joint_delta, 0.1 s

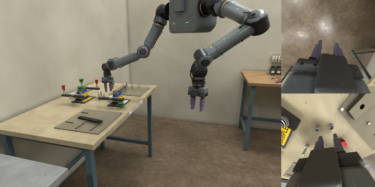R joints 22 9 43 52 30 -73 18, 413 -561 58, 0 1 -100, -100 0 0, 35. L joints 38 69 -80 108 -54 -27 135, 301 371 137, 0 0 -100, 30 -96 0, 41. Torso joints 704. Base. Camera 1145 1121 544, -52 -81 -28, -84 54 -3

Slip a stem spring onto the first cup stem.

R498516523477476517491500 B500500500
